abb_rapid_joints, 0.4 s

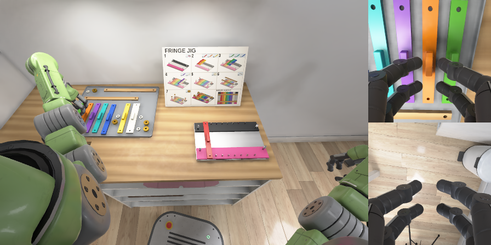R joints 40 -5 84 38 110 159 45, 423 -483 95, 0 0 -100, 91 42 -1, 18, tips 18 -17 147, 18 17 146, -18 17 146, -18 -17 146. L joints 49 48 29 24 45 -126 -81, 481 651 64, 0 0 -100, -23 97 0, 19, tips 18 17 146, 18 -17 147, -18 -17 146, -18 17 146. Torso joints 622. Base. Camera 105 18 659, 58 14 -81, 24 -97 0
T_ROB_R: MoveAbsJ [40.0,-5.2,83.7,38.2,110.2,158.9,45.2], vmax, fine, tool0;
T_ROB_R: g_MoveTo 18.1;
T_ROB_R: Set_thumb [18.4,-17.1,146.6];
T_ROB_R: Set_index [18.4,17.0,146.3];
T_ROB_R: Set_middle [-18.4,17.0,146.3];
T_ROB_R: Set_ring [-18.4,-17.0,146.4];
T_ROB_L: MoveAbsJ [48.7,48.0,28.8,24.5,44.9,-126.4,-80.9], vmax, fine, tool0;
T_ROB_L: g_MoveTo 18.5;
T_ROB_L: Set_thumb [18.4,17.1,146.4];
T_ROB_L: Set_index [18.4,-17.4,146.6];
T_ROB_L: Set_middle [-18.4,-17.2,146.5];
T_ROB_L: Set_ring [-18.4,17.1,146.4];
Set_torso [621.6];
Set_base [0.0,0.0,0.0];

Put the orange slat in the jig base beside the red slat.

T_ROB_R: g_MoveTo 18.2;
T_ROB_R: Set_index [18.4,17.3,146.4];
T_ROB_R: Set_middle [-18.4,17.3,146.4];
T_ROB_R: Set_ring [-18.4,-17.3,146.5];
T_ROB_L: MoveAbsJ [48.7,47.6,28.8,24.8,44.7,-126.1,-81.1], vmax, fine, tool0;
T_ROB_L: Set_thumb [18.4,16.5,146.4];
T_ROB_L: Set_index [18.4,-17.3,146.5];
T_ROB_L: Set_middle [-18.4,-16.8,146.4];
T_ROB_L: Set_ring [-18.4,16.8,146.3];
Set_base [-0.1,0.0,0.0];
